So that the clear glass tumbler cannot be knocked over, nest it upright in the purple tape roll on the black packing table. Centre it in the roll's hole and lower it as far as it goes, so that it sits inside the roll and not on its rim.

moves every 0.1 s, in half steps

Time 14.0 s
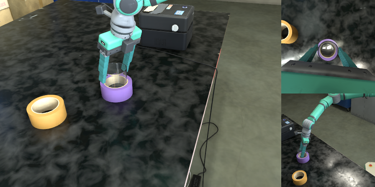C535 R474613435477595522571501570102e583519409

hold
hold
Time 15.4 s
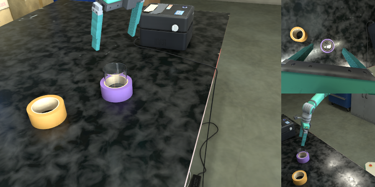C535 R478580431477595522571501570128e590499413

R500500500
hold
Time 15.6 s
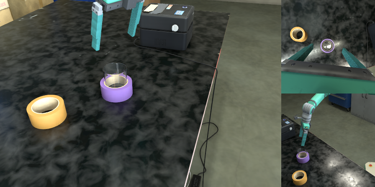C535 R478580431477595522571501570128e590499413

hold
hold
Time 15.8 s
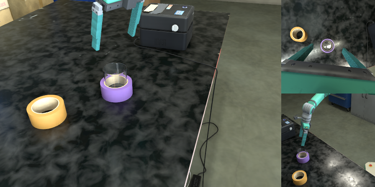C535 R478580431477595522571501570128e590499413

hold
hold
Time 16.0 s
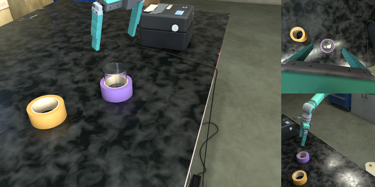C535 R478580431477595522571501570128e590499413

done
